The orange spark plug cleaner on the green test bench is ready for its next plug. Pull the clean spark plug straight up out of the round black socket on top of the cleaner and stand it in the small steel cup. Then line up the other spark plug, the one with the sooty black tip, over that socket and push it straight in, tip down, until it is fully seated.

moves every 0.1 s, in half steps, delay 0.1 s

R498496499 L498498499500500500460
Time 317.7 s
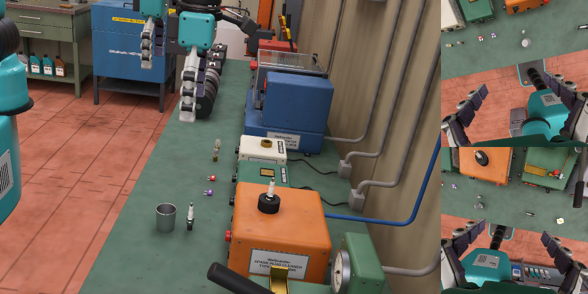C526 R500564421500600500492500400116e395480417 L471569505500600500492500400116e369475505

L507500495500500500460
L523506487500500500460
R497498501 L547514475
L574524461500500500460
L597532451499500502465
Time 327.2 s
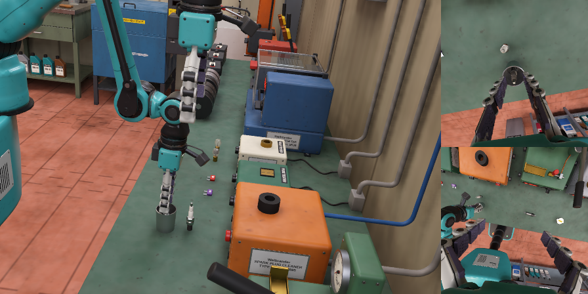C526 R500564421500600500492500400116e395480417 L486651482495600500491500400038e442509491

L498442499501500498500
L504422500500500496500
L529416501499500493500
L557426502499500493500
L580462503499500493500
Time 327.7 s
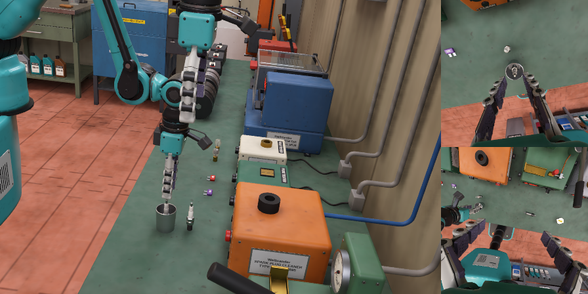C526 R500564421500600500492500400116e395480417 L488639482497600500491500400038e434500493

L587498502499500493500
L569526502
L542536501
L516526499
hold
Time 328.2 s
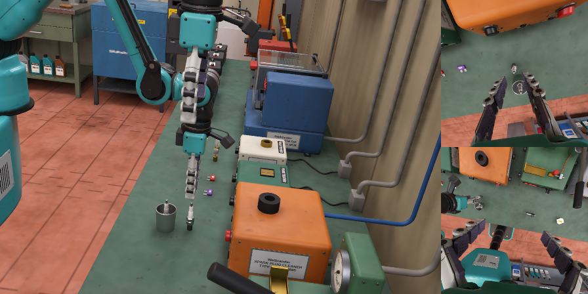C526 R500564421500600500492500400116e395480417 L502640482500600500491500400038e437503493

L498502499
hold
hold
hold
hold
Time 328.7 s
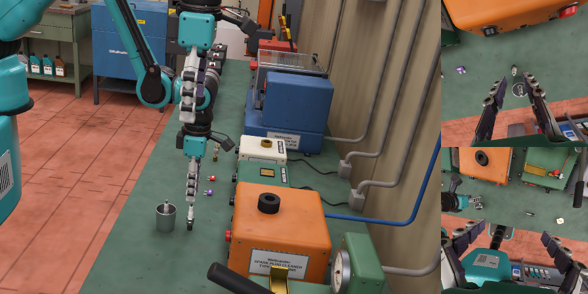C526 R500564421500600500492500400116e395480417 L502642482500600500491500400038e439505493

L499514502
L499532502
L499556502
L499570502
L499568502
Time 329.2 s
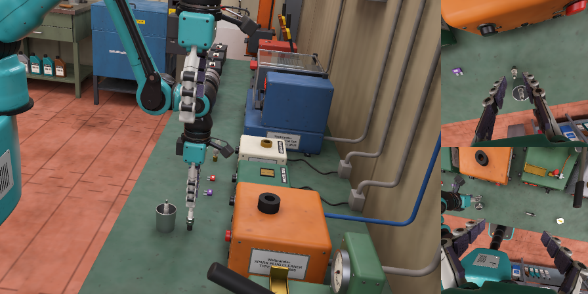C526 R500564421500600500492500400116e395480417 L502647482500600500491500400038e441508493

L497556501
L497532501
R496496500
L498502499
hold
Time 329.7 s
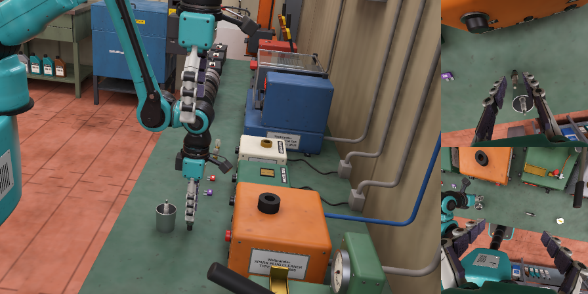C526 R500564421500600500492500400116e395480417 L502657482500600500491500400038e447516492

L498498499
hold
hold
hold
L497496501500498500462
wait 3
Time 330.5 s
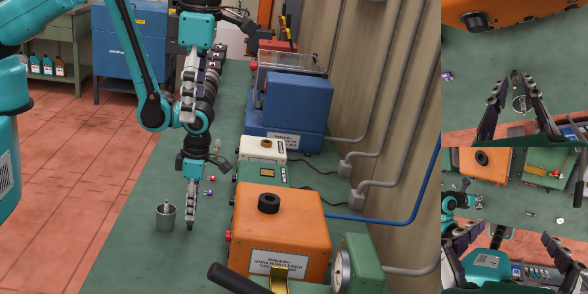C526 R500564421500600500492500400116e395480417 L502657482500600500492500400011e447516492

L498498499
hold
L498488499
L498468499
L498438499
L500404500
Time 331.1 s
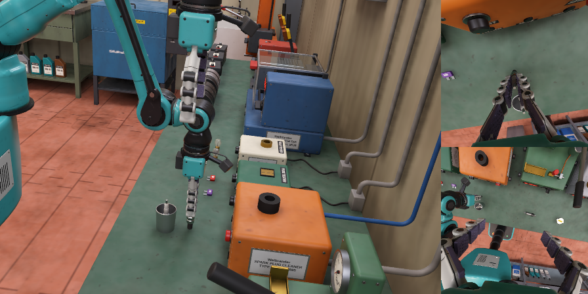C526 R500564421500600500492500400116e395480417 L502654482500600500492500400011e446515492

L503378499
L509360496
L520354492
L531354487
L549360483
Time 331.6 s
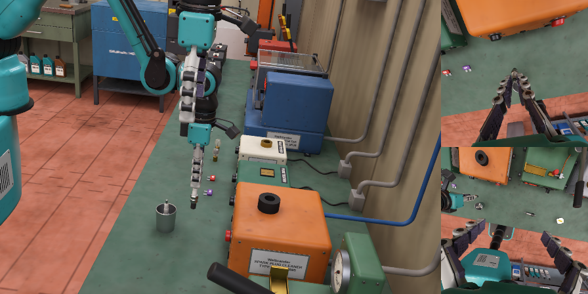C526 R500564421500600500492500400116e395480417 L504630481500600500492500400012e434500494

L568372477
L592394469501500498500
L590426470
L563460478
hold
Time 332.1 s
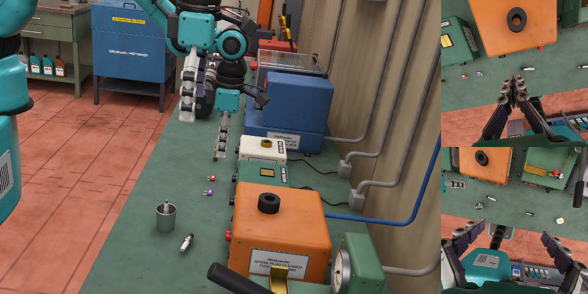C526 R500564421500600500492500400116e395480417 L519609476500600500492500400000e429495494

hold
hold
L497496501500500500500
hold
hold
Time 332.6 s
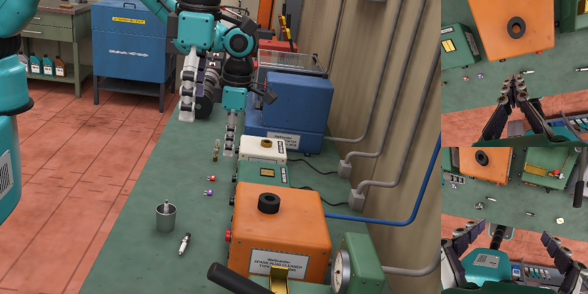C526 R500564421500600500492500400116e395479417 L521608475500600500492500400000e430496493

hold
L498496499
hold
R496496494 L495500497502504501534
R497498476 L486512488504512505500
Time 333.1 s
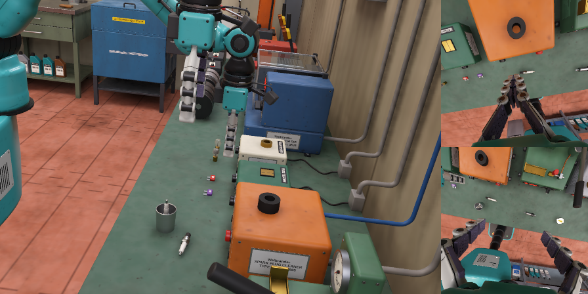C526 R500564421500600500492500400116e395480417 L521608475500600500492500400000e430497493

R494498450 L479522480510524507500
R491498417 L473528473514534512500
R489496400 L473530470518540514500
R490496405 L471530469520544515500
R493496427 L473528473521544515500
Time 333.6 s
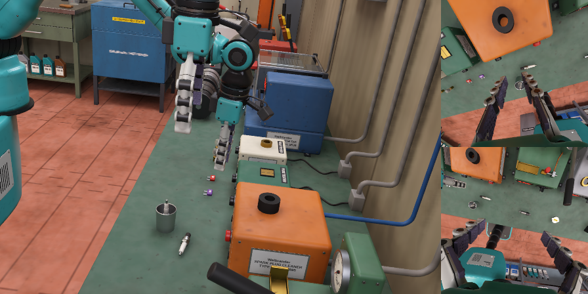C526 R499564409500600500492500400116e394479415 L517613471494599509473507404034e432499490

R495496457 L474526476521546515500
L477524479521544515500
L477524479519544516500
L479522480519544516500
L479522480519546516500
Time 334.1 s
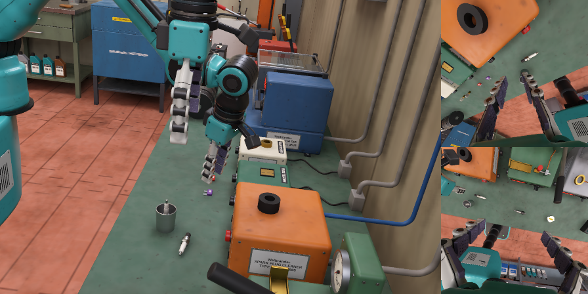C526 R498564401500600500492500400116e394479413 L513619466489596525445515418034e436505482

L479520480520546515500
L479520480520546515500
L481520481520544515500
L481522481521544515500
L481522481521544515500
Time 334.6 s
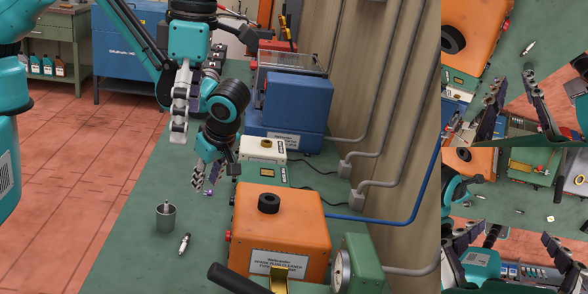C526 R498564401500600500492500400116e394479413 L509624462490591541421518442034e437510474

R497498501 L481522481521544515500
L481522481519544516500
L481522481519544516500
L479524480519546516500
L480526478520546515500
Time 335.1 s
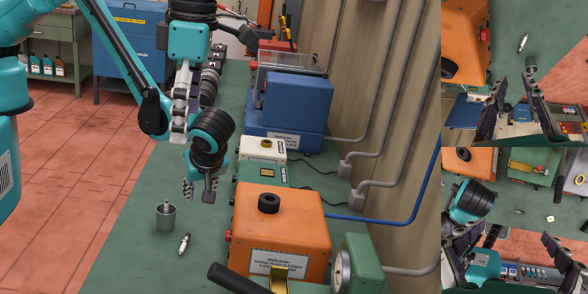C526 R498564401500600500492500400116e394479413 L506629458496583555405514471034e437516467

L480528478520546515500
L478530477520544515500
L478534477521544515500
L475540474521544515500
L474554468518540514500
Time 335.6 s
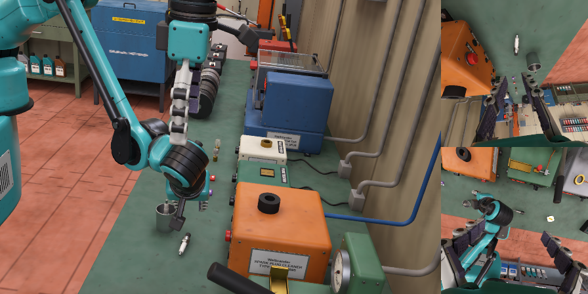C526 R498564401500600500492500400116e394479413 L502635453507575566400506503034e436522458

L467576463511528510500
L469592464
L476590476
L486570488
L493540496
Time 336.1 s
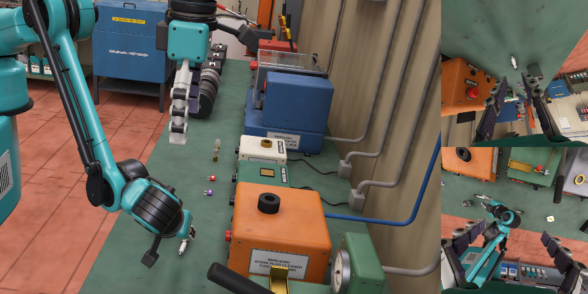C526 R498564401500600500492500400116e394479413 L497651447514570570402500519034e436535449

L496518500
hold
hold
hold
hold
hold
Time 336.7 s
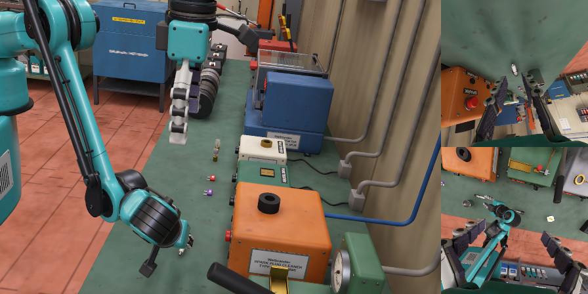C526 R498564401500600500492500400116e394479413 L496655447513571569402500519034e437539448

L498496504
R495494504
R495492506 L500496504
hold
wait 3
L499508511
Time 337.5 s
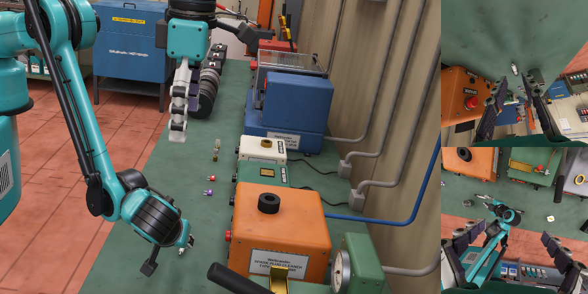C526 R498564401500600500492500400116e393479413 L496655447513571569402500519034e437539448

L501518521
L504536536
L506546546
L508546547
L506540541
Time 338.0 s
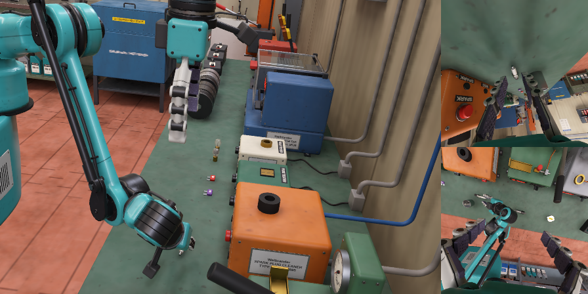C526 R498564401500600500492500400116e393479413 L497661452513571569402500519034e439542449

L502530530
L501522525
L501514516
hold
hold
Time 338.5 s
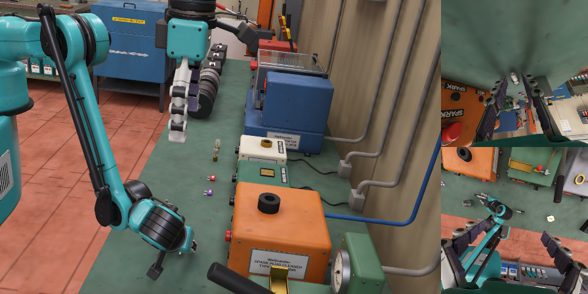C526 R498564401500600500492500400116e393479413 L498667457513571569402500519034e441547451

hold
hold
L497496501500500500466
hold
hold
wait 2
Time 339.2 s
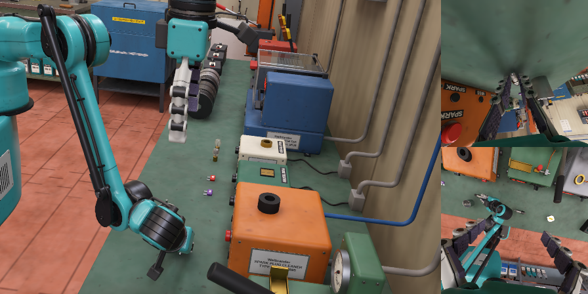C526 R498564401500600500492500400116e393479413 L498667457513571569402500519010e442547451

hold
L498486504
L498470504
L499440502498500499500
L497410501493500501500
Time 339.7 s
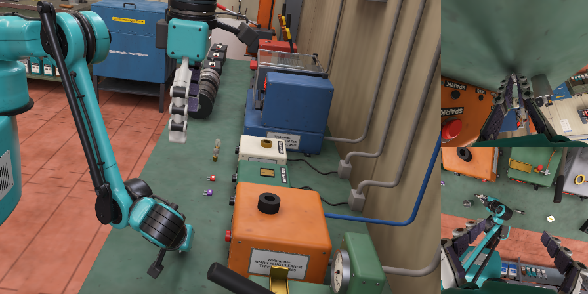C526 R498564401500600500492500400116e393479413 L498665457513571569402500519010e441546451

L497390501481498502500
L499386502469498504500
L501394503459498506500
L501406503453498505500
L502414501451498504500
